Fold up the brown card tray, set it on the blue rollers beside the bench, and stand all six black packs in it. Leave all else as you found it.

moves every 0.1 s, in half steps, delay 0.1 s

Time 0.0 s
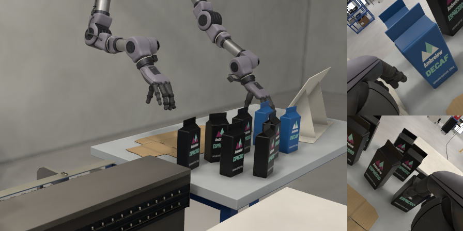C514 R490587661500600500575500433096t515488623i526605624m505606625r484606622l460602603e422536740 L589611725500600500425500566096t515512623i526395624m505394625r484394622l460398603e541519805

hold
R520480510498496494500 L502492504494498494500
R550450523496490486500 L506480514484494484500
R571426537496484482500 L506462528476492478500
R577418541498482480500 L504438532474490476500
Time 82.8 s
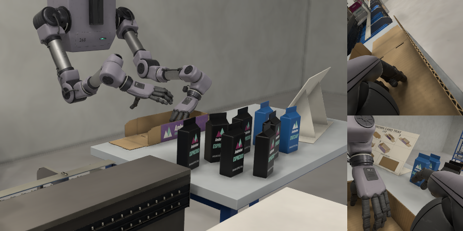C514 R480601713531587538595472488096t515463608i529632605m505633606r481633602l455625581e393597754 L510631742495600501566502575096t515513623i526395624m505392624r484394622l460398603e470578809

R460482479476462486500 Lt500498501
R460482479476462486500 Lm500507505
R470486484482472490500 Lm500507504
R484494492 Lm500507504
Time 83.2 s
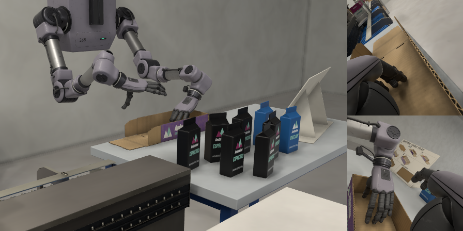C514 R472597709531590530591463519096t515462607i529632605m505633606r481633602l455625581e386595742 L510630741495600500566503575096t515513623i526395624m505392625r484394622l460398603e470578809

Lt500497501
hold
Lm500508503
R496502500500500500500t500501501i500498502m500497501
Rt500507506i499492509m500473509r501488507l501497504
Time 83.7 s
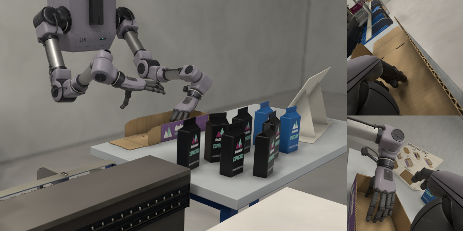C514 R472596708531591529590463522096t515462607i529632605m505633606r481633602l455625581e385594740 L510630741495600500566503575096t515513623i526395624m505392625r484394622l460398603e470578809

Rt499515511i498486513m500434500r505445511l506471521 Lt499497501
Rt500520513i498479515m500422478r507415485l515432516
Rt500518510i498480512m500443461r506427460l516420480 Lm500509504
Rr502465460l511446460
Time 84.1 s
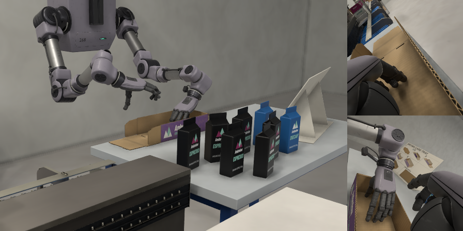C514 R472596708531591529590462522096t515476617i527618618m505568606r486576611l463591603e384594740 L510630741495600500566503575096t515513623i526395624m505392625r484394622l460398603e470578809

Rt500506502m500494486r500492479
Rm500499496r500499493
Rr500499495l500499494
Rl500500496 Lm500510503
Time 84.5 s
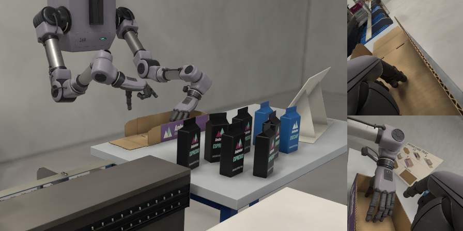C514 R472596708531591529590462522071t515488623i526605624m505544575r489541570l473537564e384594740 L510630741495600500566503575096t515513623i526395624m505392625r484394622l460398603e470578809

hold
hold
Lt499496501
Lm500510504
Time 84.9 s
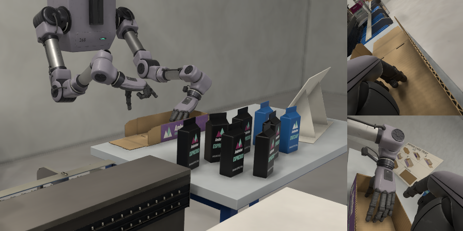C514 R471596708531591529590462522071t515488623i526605625m505544575r489540566l473537560e384594740 L510630741495600500566503575096t515513623i526395624m505393625r484394622l460398603e470578809

hold
Lt499495501
hold
Lm500511504
Lt500496501
Lt500496501
Lt500495501
hold
Lt501495501m500512504
Rt500506501i500496501 Lt501495501
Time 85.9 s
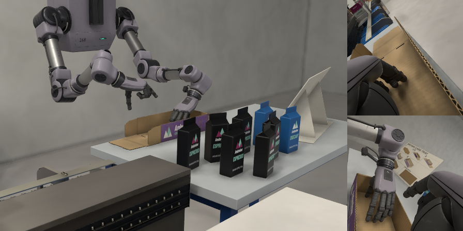C514 R472596708531591529590462522071t515488623i526605625m505544575r489540566l473537560e384594740 L510630741495600500566503575096t515512623i526395624m505393625r484394622l460398603e470578809

R486504508500496494500t499511502i499492501 Lt501496501
R474510516498490486500t500513501i499490501 Lt501498500
R466514522498486482500t500512498i499490500
R466514522500486482500t500511492i499490497 Lm500513504
